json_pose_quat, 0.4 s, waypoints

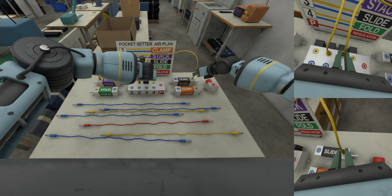R 720 -329 903, 64 24 -73, 34 -94 -1, 12. L 679 4 902, 68 -1 -73, 0 -100 1, 11. Base. Head 0 52. Camera 175 0 1335, 61 0 -79, 0 -100 0
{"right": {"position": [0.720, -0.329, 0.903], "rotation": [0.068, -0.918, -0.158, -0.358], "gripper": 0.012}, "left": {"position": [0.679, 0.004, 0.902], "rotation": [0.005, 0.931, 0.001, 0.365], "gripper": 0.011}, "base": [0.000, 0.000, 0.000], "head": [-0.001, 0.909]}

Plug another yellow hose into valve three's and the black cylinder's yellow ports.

{"right": {"position": [0.719, -0.329, 0.894], "gripper": 0.000}, "left": {"position": [0.680, 0.004, 0.894], "gripper": 0.000}}
